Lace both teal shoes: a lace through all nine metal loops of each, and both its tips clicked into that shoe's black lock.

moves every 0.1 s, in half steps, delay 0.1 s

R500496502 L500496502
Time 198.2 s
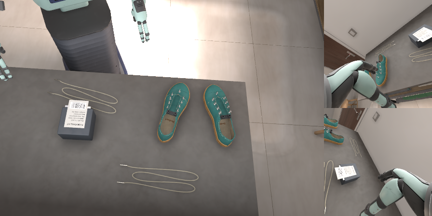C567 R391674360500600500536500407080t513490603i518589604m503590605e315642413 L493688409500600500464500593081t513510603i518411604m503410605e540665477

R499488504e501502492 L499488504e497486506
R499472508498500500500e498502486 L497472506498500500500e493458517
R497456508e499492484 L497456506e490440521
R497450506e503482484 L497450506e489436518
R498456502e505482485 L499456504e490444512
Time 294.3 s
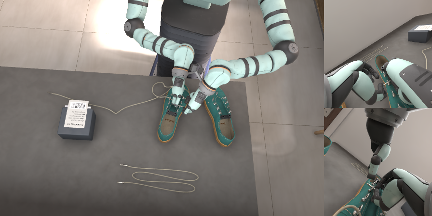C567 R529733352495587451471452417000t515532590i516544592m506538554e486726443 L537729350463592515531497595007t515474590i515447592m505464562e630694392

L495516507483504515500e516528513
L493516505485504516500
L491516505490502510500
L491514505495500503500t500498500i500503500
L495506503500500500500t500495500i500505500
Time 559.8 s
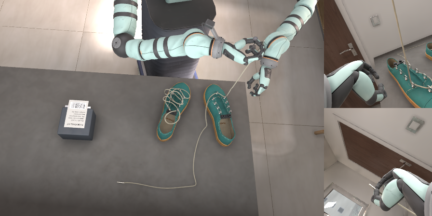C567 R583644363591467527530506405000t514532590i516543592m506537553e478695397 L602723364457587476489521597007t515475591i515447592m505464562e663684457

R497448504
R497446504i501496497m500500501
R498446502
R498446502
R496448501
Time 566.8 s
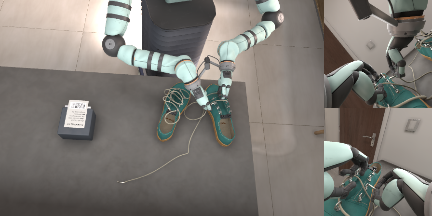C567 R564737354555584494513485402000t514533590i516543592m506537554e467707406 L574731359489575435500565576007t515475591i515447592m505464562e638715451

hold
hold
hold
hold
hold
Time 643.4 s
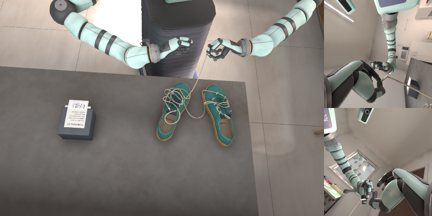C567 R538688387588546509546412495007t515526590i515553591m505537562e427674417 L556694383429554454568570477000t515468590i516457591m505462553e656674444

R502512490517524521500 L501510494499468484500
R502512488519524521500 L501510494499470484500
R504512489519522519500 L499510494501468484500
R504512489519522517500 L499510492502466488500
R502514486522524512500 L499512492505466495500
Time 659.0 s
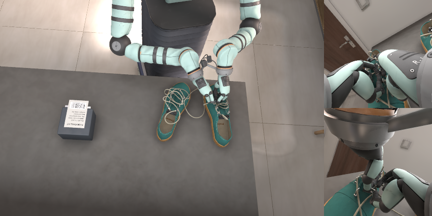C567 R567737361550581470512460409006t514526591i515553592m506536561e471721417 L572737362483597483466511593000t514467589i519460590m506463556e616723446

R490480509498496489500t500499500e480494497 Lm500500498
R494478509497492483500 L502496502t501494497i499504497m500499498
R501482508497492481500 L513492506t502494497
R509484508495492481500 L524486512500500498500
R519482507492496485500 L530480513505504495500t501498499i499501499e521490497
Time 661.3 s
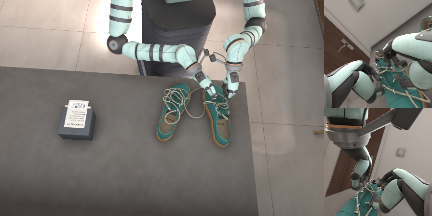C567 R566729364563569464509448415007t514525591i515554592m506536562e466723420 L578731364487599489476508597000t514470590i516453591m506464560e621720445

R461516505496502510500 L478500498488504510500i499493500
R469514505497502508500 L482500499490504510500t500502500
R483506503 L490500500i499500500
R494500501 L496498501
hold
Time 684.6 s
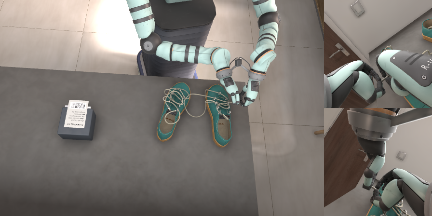C567 R591733355536576446498443418000t515530591i516544592m505536562e503720418 L596733356479597488497512599000t515468590i516457592m505463555e635716449

Rt501506497i501494496m500500498
Rt501509496i502493495m500500497
Rt501507497 Lt500497499i500503499
Rt500505498i499495498m500500497 L498498502502500500500t500499500i500501500
Rt500506498 L498498502504500501500t500500499i500499500
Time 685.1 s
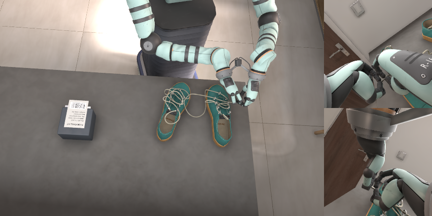C567 R591733355536576446498443418000t515532590i519543592m505537559e503720418 L596733356479597488497511599000t515469591i516457592m505463555e635716449

Ri498494497m500500497 L498496502t500501499i500498500
L500494502t500502500i500497500
Ri501494496m500500497 L508486503t500503500i499497500
Rt501506497 L520478503t500506502i499493500m500500501
Rm500500498 L538478502499500504500t500505500i499492499m500500502
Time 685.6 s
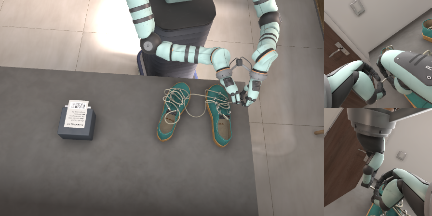C567 R591733355537576446498443418000t514532591i516543592m505537555e503720418 L598731357479597490497510599002t515473591i515453592m505463555e636715448

L549484500501502508500t500502500i499494500
L544492501501502508500m500500505
R500494502t501504498i501496497m500501499 L535496500499500508500i500499500m500500505
R502482500m500501500 L518496501
R506466501500500498500
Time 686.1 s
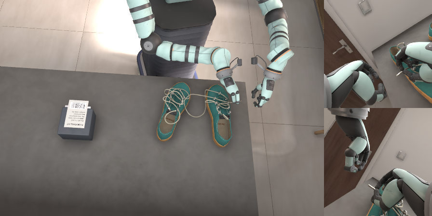C567 R591732355536576446498443418000t514532590i516543592m505537553e504720418 L609729356472596489497510599007t514475591i515446592m505464561e641713451

R508456501499500492500m500500502 Lm500500501
R510450502499498484500
R508444501500498476500t501505498
R508442503499498467500i500495497e495496493
R506442503498496463500t501506497i501494496m500500499
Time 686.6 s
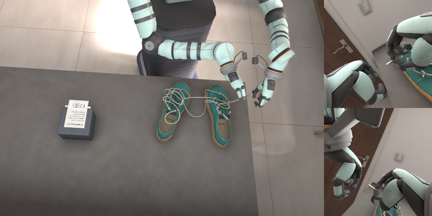C567 R595718355550568447489445418000t514532590i516543592m505537555e505718417 L609729357472596489497510599007t514475591i515446592m505464562e641713451

R506442501498496463500t501504498i501496498
R508442501498498463500
R508444501498498463500t501505498i500495497
R508442501498496465500e503494496
R508444503498496465500e505492495
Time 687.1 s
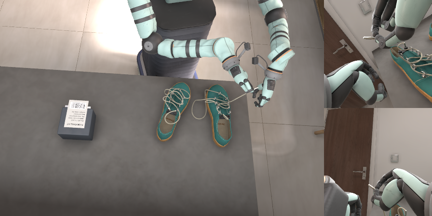C567 R598703355572547449473450417000t514532591i516543592m505537554e505718417 L609729357472596489497510599007t514475591i515446592m505464562e641713451

R506450503499498467500
R504460503498498475500
R502476502498498486500
Rm500500501
hold
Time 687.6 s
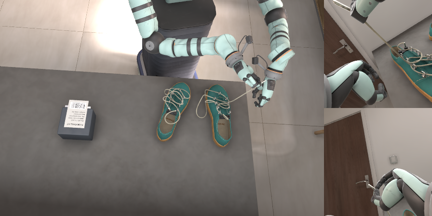C567 R600694356580532450466456417000t514532591i516543592m505537555e507718418 L609729357472596489497510599007t514475591i515446592m505464562e641713451

hold
hold
R500492502 L492496499500514500500
R502486500 L486494498500528500500
R502482500 L484492497500534500500
R502480502 L482490497500536500500
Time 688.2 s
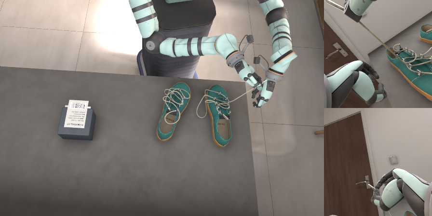C567 R601692355580532450466456417000t514532591i516543592m505537555e508717417 L606729356471596494514510599007t514475591i515446592m505464562e642711449

R502482502 L482492497500534500500
R502484502 L484492497500530500500
L490494498500518502500
Rt501506497i501494496m500500498
hold
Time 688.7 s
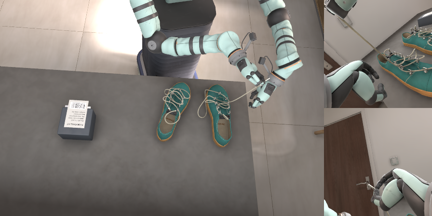C567 R601690355580532450466456417000t514532591i517543592m505537555e509716417 L604728355470595501534510593007t514475591i515446592m505464562e640708445

hold
hold
hold
hold
hold
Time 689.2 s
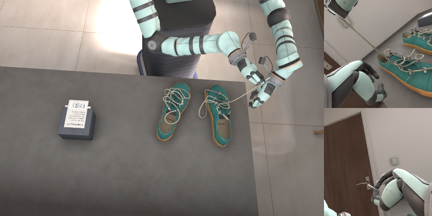C567 R601690356580532450466456417000t514532590i517543592m505537553e509716417 L604728355470595501534510593007t514475591i515446592m505464562e640708445

Rt501504498i500496497
Rm500500501
hold
hold
Rm500500502
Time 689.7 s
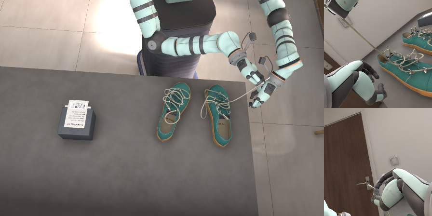C567 R601690356580532450466456417000t514532590i517543592m505537554e509716417 L604728355470595501534510593007t514475591i515446592m505464562e640708445

hold
R498492502
R500484502
R502480502
R502478502
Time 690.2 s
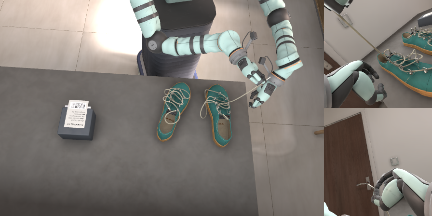C567 R602687356580532450466456417000t514532590i517543592m505537556e510715417 L604728355470595501534510593007t514475591i515446592m505464562e640708445

R502478502e506486491
R502478502t501506497i500494496m500500499e506486489
R502478502e506486491
R502478502m500500498e506484489
R502478502e502482486
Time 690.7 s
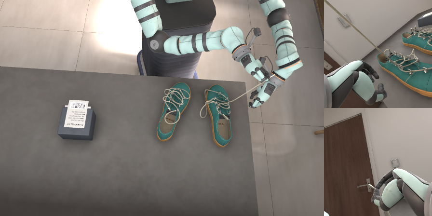C567 R603682356580532450466456417000t514532590i516543592m505537555e511712414 L604728355470595501534510593007t514475591i515446592m505464562e640708445

R500480502e501482484
R500482502e502486488
Re501492494
R498496502
hold
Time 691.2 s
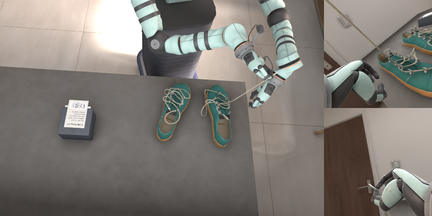C567 R604680356580532450466456417000t514532590i516543592m505537554e511709412 L604728355470595501534510593007t514475591i515446592m505464562e640708445

hold
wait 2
R500488502498502498500
R500478502
R500474502499502496500
R500474502499502496500t501505498i501494497m500501499
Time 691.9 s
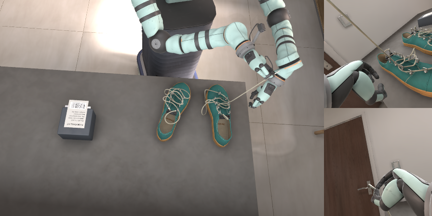C567 R604676356580530449464456418000t514532590i516543592m505537554e513708412 L604728355470595501534510593007t514475591i515446592m505464562e640708445

R502474502499502496500e508484491
R502474502499502496500e504480487
R502472502499502496500e504480487
R500472502499502496500e504482489
R500472502499500496500e505484493
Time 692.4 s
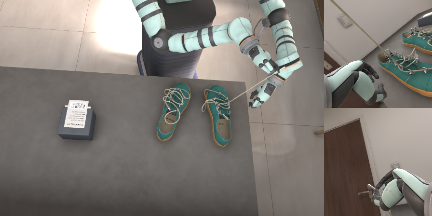C567 R605670356580527447461456419000t514532591i516543592m505538553e514705410 L604728355470595501534510593007t514475591i515446592m505464562e640708445

R502472502499500496500e509486495
R502472502499502496500e511486498
R502474502499502496500e511488498
R502476502499502496500e507486495
R500480502499502496500e503484492
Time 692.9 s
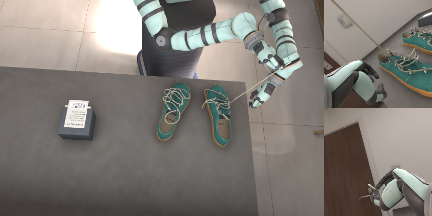C567 R607663355581523446458457420000t514532591i516543592m505538553e517700409 L604728355470595501534510593007t514475591i515446592m505464562e640708445

R498486502e499488494
hold
hold
hold
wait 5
R493484505
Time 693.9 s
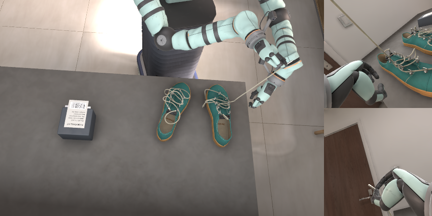C567 R607662355581522445458457420000t514532591i516543592m505538553e517699408 L604728355470595501534510593007t514475591i515446592m505464562e640708445

R491472507
R488468508
R486466508
R488464508500498500500
R488464508
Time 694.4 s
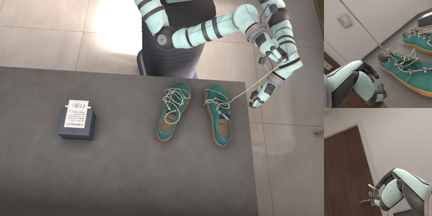C567 R604654357581522446458457420000t514532591i516543592m505538553e518697408 L604728355470595501534510593007t514475591i515446592m505464562e640708445

R486464508e499484492
R486464508e500484490
R488468508500500498500e498484489
R491472507e496482489
R493480505
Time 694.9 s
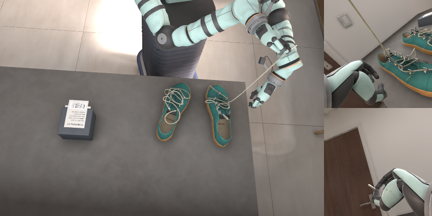C567 R602646358581522446458458420000t514532591i516543592m505538553e518693405 L604728355470595501534510593007t514475591i515446592m505464562e640708445

hold
hold
R498498502
hold
hold
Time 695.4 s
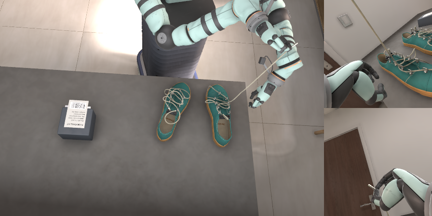C567 R602645359581522446458458420000t514532591i516543592m505538553e518692405 L604728355470595501534510593007t514475591i515446592m505464562e640708445

hold
hold
hold
hold
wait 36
R481498505503494507500e476494484
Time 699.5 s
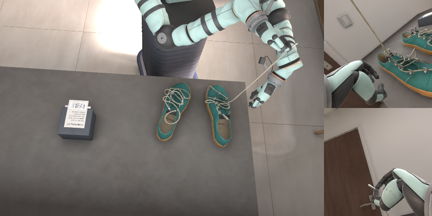C567 R602645359581522446458458420000t514532591i516543592m505538553e518692405 L604728355470595501534510593007t514475591i515446592m505464562e640708445

R464500510508488515500e452488470
R451500512511482520500e437478463
R445500513512480524500t501504498i501495497e437478467
R443502515514480527500e445486476
R444504517514478527500m500499502e452490484
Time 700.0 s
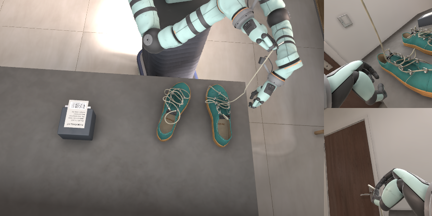C567 R591647361583540460477459412000t514532591i516543592m505538553e506689398 L603728355470595501534510593007t514475591i515446592m505464562e640708445

R446502517514478527500e454488484
R447502515514478527500t501505497m500500501
R447504513514478525500
R445502513514480525500
R445504515516480527500t501505498m500500499
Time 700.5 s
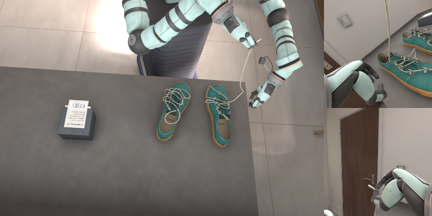C567 R575650366575565485507470405000t514532590i516543592m505538554e491685394 L604728355470595501534510593007t514475591i515446592m505464562e641708445

R449504516516478527500
R449502516514478527500
R449504516514480527500
R449508516514480525500
R449512516514478525500
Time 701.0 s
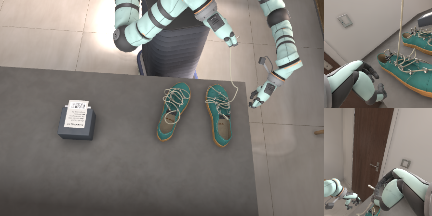C567 R561653371557582507531487406000t514532590i516543592m505538553e479677392 L604728355470595501534510593007t514475591i515446592m505464562e641708445

R451520516514478527500
R453532514514480525500
R459554513512482522500e470516507
R466574510511484520500e476540512
R481588505506490513500e485562516
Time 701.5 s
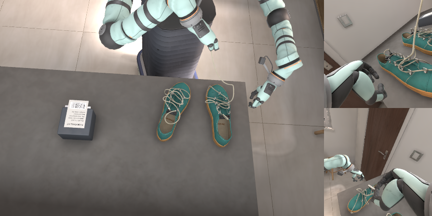C567 R548667375536590526548506413000t514532591i516543593m505538553e469678393 L603728355470595501534510593007t514475591i515446592m505464562e640708445

R494594501503498507500e496578522
R501582494500504502500
R504562490498506500500
R503534494
hold
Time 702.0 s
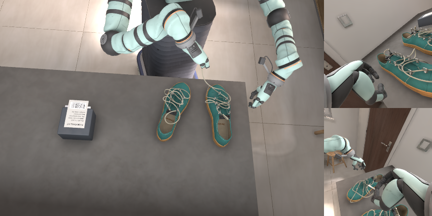C567 R548686373534590526547507412000t514532591i516543593m505538553e469694398 L603728355470595501534510593007t514475591i515446592m505464562e640708445

hold
hold
hold
hold
hold
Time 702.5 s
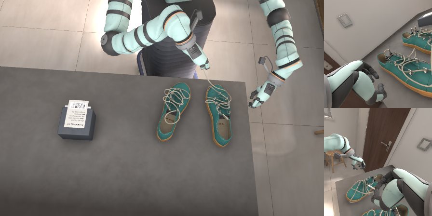C567 R548686373534591526547507412000t514532591i516543593m505538553e469694398 L603728355470595501534510593007t514475591i515446592m505464562e640708445

hold
hold
hold
hold
R498498502
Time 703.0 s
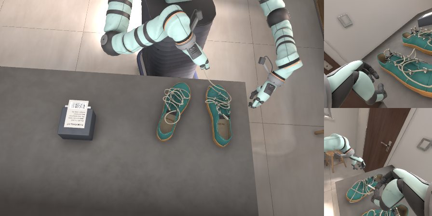C567 R548686373534591526547507412000t514532591i516543593m505538553e469694398 L603728355470595501534510593007t514475591i515446592m505464562e640708445

hold
hold
hold
hold
R498518498498504498500 L487494504492496499500
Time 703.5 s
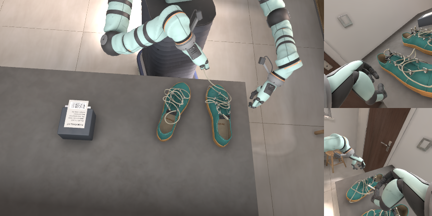C567 R548686373534591526547507412000t514532591i516543593m505538553e468695398 L603728355470595501534510593007t514475591i515446592m505464562e640708445

R499542494496510497500e507548521 L475494504486494500500
R498566486494516497500e510568534 L467494504482492499500
R500584476492522497500e511578544 L463494504478488498500
R503588460492524497500e515572545 L459494503476488500500
R507584444493524495500 L459496503475488502500
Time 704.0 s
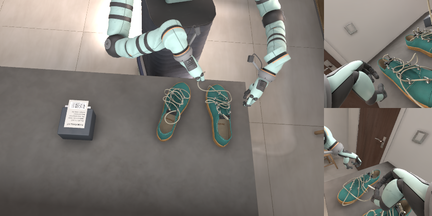C567 R548706366540590516532502405000t514532591i516543593m505538553e471711408 L595727355472594481526527593007t514475591i515446592m505464562e637716450

R512572429491526494500 L459498501475488502500
R517564424490526496500 L459498501476488500500
R522564445490526496500 L459500503476490500500
R529566472490526496500 L457502501476490500500
R539556497490524496500 L457502501476488500500
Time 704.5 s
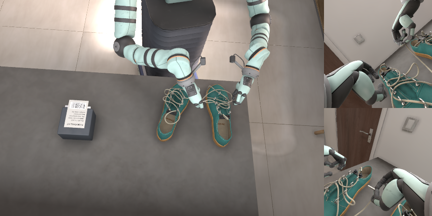C567 R554725349545589500509495401000t514532591i516543593m505538553e478720414 L584727354474587457516548586007t514475591i515446592m505464562e627726456

R549542510490520496500 L457504501476488500500
R547530510492514497500 L465504500480490501500
R540522505496510497500 L473502502484492499500e465516512
R522510504 L484500501
R508500503498502500500
